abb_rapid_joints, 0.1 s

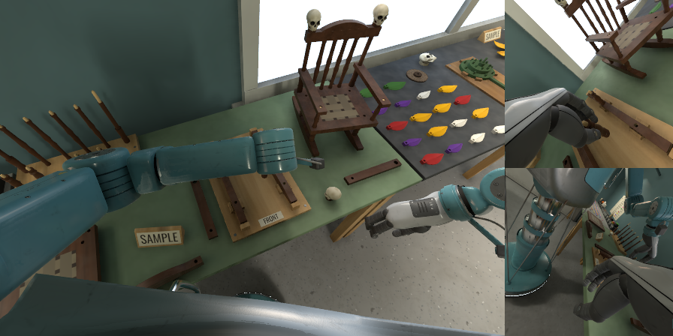R joints 69 75 -97 113 110 -43 -74, 327 -272 876, 1 1 -100, -2 100 1, 35, tips 15 22 125, 24 72 126, 7 71 126. L joints 55 11 -77 99 14 -101 88, 460 13 900, 0 1 -100, -97 -26 0, 10, tips 15 -34 125, 24 -59 125, 7 -60 125. Torso joints 356. Base. Camera 122 8 1399, 55 6 -84, 12 -99 0
T_ROB_R: MoveAbsJ [68.8,75.0,-97.3,112.5,110.5,-43.3,-74.0], vmax, fine, tool0;
T_ROB_R: g_MoveTo 34.5;
T_ROB_R: Set_thumb [15.4,21.9,124.8];
T_ROB_R: Set_index [24.2,71.6,125.9];
T_ROB_R: Set_middle [6.6,71.3,125.8];
T_ROB_L: MoveAbsJ [55.4,10.7,-76.6,99.2,14.2,-101.3,88.4], vmax, fine, tool0;
T_ROB_L: g_MoveTo 10.4;
T_ROB_L: Set_thumb [15.3,-34.0,124.7];
T_ROB_L: Set_index [24.2,-59.0,125.3];
T_ROB_L: Set_middle [6.6,-59.9,124.9];
Set_torso [355.6];
Set_base [0.0,0.0,0.0];

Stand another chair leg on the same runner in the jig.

T_ROB_R: MoveAbsJ [68.9,75.1,-97.3,112.6,110.5,-43.3,-74.0], vmax, fine, tool0;
T_ROB_R: Set_thumb [15.5,21.7,124.8];
T_ROB_R: Set_index [24.2,72.1,125.9];
T_ROB_R: Set_middle [6.6,71.9,125.7];
T_ROB_L: MoveAbsJ [56.2,2.5,-77.8,90.1,13.1,-99.9,89.1], vmax, fine, tool0;
T_ROB_L: g_MoveTo 6.5;
T_ROB_L: Set_thumb [15.3,-36.7,124.1];
T_ROB_L: Set_index [23.7,-57.7,125.6];
T_ROB_L: Set_middle [6.6,-58.8,124.5];
Set_base [0.0,-0.1,0.0];
